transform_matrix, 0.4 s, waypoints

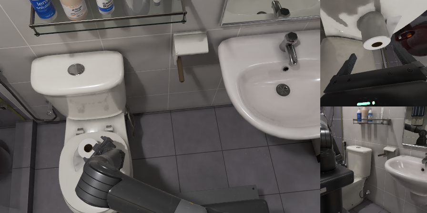R 528 -426 143, 49 -44 -75, 66 75 0, 110. Camera 261 -33 1511, -3 -38 -92, -99 10 -1
matrix: -0.560 0.665 0.495 0.528 0.499 0.747 -0.439 -0.426 -0.662 0.001 -0.750 0.143; gripper: 0.110

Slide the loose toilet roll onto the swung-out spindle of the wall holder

matrix: -0.565 0.665 0.489 0.562 0.499 0.747 -0.440 -0.441 -0.657 -0.005 -0.754 0.093
